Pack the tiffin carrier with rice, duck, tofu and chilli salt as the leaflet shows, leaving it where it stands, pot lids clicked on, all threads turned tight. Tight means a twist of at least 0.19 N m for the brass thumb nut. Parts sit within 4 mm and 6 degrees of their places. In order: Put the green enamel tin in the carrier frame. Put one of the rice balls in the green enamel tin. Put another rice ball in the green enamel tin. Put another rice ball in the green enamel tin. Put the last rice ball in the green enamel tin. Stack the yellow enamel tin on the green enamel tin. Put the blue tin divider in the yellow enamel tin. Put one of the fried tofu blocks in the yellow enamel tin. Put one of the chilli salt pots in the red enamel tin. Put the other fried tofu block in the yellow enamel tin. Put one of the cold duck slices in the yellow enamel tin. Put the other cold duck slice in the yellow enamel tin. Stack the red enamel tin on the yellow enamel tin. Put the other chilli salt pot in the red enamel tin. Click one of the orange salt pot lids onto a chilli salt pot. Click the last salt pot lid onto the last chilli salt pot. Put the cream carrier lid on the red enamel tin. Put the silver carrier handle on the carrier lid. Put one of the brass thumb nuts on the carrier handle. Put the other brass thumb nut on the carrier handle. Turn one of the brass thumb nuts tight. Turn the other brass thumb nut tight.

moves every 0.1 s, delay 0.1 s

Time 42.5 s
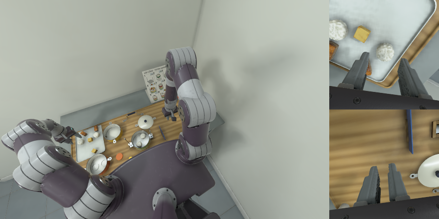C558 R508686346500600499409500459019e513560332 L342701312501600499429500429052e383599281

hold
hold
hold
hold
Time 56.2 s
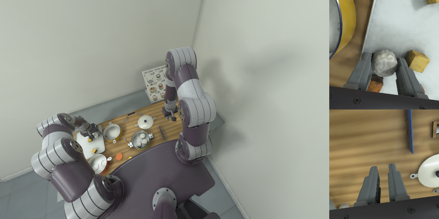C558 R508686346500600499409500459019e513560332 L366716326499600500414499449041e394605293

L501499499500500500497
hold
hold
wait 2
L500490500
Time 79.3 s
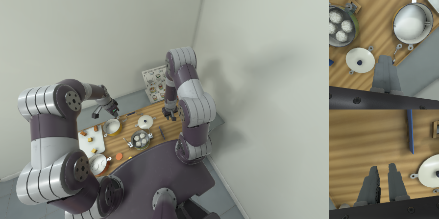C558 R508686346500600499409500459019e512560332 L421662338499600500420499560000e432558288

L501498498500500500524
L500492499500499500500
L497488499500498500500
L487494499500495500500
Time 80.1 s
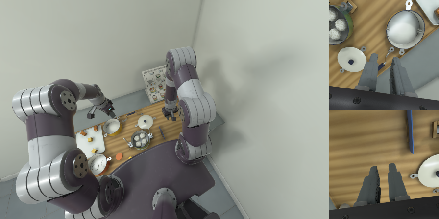C558 R508686346500600499409500459019e512560332 L409665339500600500411500545024e423563291

L454543499501478501500
L456545499501478501500
L458545499501479501500
L465543499501481501500
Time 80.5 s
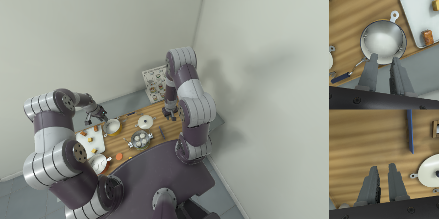C558 R508686346500600499409500459019e512560332 L390684339501600500401501515024e410579297

L473538499500484501500
L483528499500488501500
L492517500501493502500
L498508499501497502500
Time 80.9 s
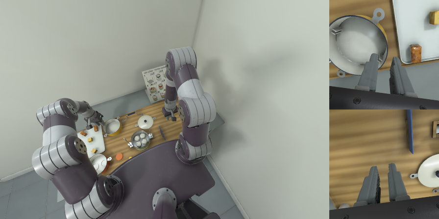C558 R508686346500600499409500459019e513560332 L380698339501600499400501494024e405591299

L500502499501499501500
hold
hold
L500506500
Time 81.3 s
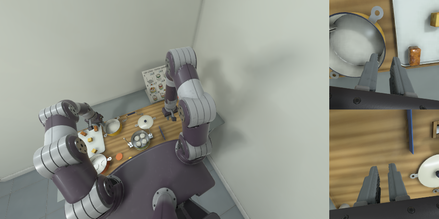C558 R508686346500600499409500459019e512560332 L379700339499600500400500492024e404592299

L500513499
L501520499
L500523499500499500500
L500520499
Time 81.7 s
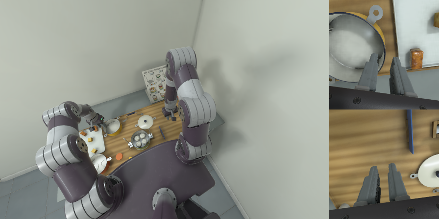C558 R508686346500600499409500459019e512560332 L379706340500600500400500492024e403599300

L500514499
L501507499
L501503499
hold
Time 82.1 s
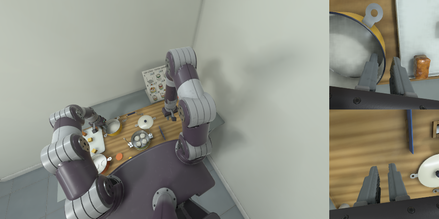C558 R508686346500600499409500459019e513560332 L379712339500600500400500491024e403602301

hold
L500499500500500500476
hold
hold
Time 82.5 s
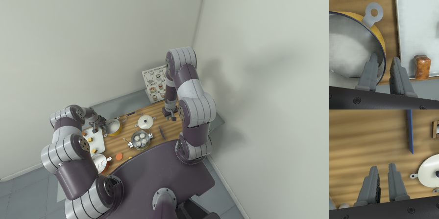C558 R508686346500600499409500459019e513560332 L379712340500600500400500491004e403603301

hold
hold
hold
L501491499500501500500
L504480499500503500500
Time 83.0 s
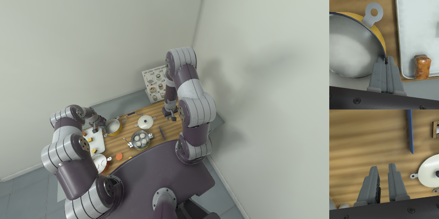C558 R508686346500600499409500459019e512560332 L379712340499600500400499491004e403602301

L513466501501506499500
L523456502500510499500
L531451502500512500500
L536451500499513499500
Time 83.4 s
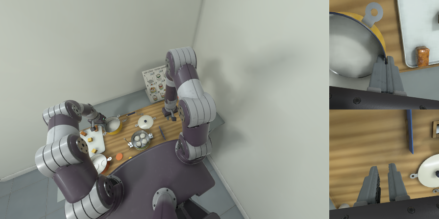C558 R508686346500600499409500459019e513560332 L386697340499600501400499503004e410585299

L539453497499513499500
L541455494499513499500
L543458492500513499500
L544460490500513499500
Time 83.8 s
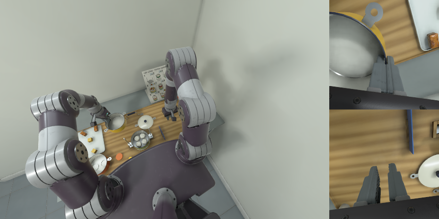C558 R508686346500600499409500459019e512560332 L403678339499600501402499522004e422568294

L547463487499513499500
L549466485499513499500
L550473482499513499500
L550482479499512499500
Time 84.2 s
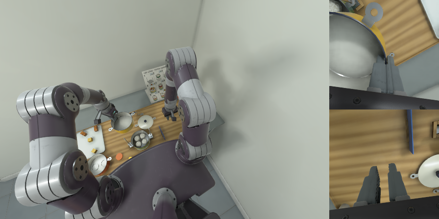C558 R508686346500600499409500459019e512560332 L422664333499600501408498540004e434555285

L544499479499511498500
L536514482499510498500
L525527487500510499500
L515532491500509499500
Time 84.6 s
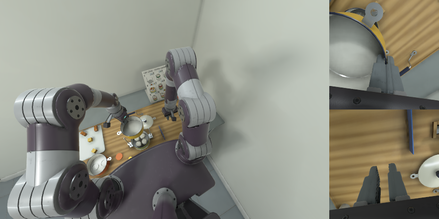C558 R508686347500600499409500459019e512560332 L439665326499600500416499554004e441555284

L507527494500507499500
L503517497500504499500
L501507497
L500501498
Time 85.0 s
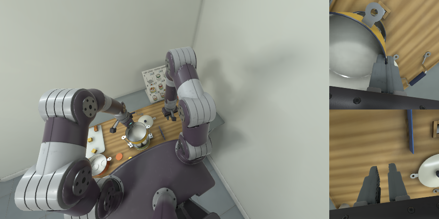C558 R508686346500600499409500459019e512560332 L442676324500600500421500561004e442560287

hold
hold
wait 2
L500499499
hold
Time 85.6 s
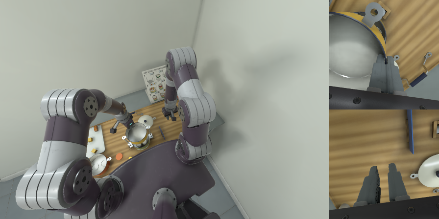C558 R508686346500600499409500459019e512560332 L442676324500600500421500561004e442560288

hold
L499500499500501500500
L499502499
L500504499500501499500
L500504499
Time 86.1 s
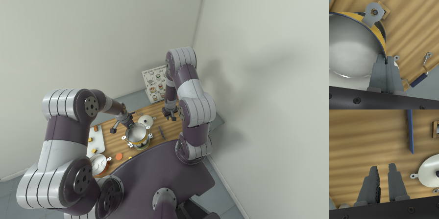C558 R508686346500600499409500459019e512560332 L442677324500600500421500562004e442561289

L500504498
L500504498
L500504498
L500505499
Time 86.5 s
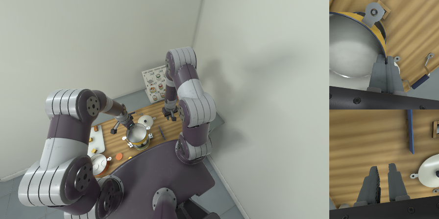C558 R508686346500600499409500459019e512560332 L442680324500600500422500562004e442562290

L500505499
L500504499
L500504499
L500504498
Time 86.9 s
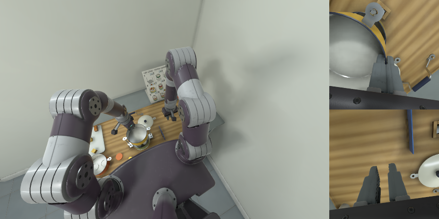C558 R508686346500600499409500459019e512560332 L442682324500600500422500562004e442564291

L500504498
L500503499
L500502499
hold
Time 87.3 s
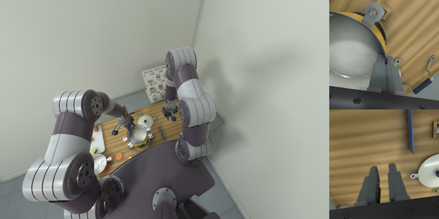C558 R508686346500600499409500459019e512560332 L442684324500600500422500562004e442565292

hold
L500499499
hold
L500502499
L500509498
L500516498
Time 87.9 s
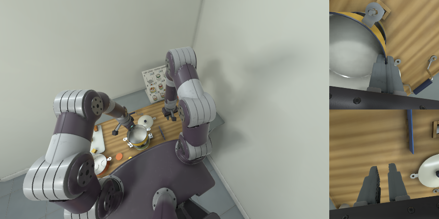C558 R508686346500600499409500459019e512560332 L442685324500600500422500562004e442567293

L501522499
L501522499
L500519499
L500512499500500500500
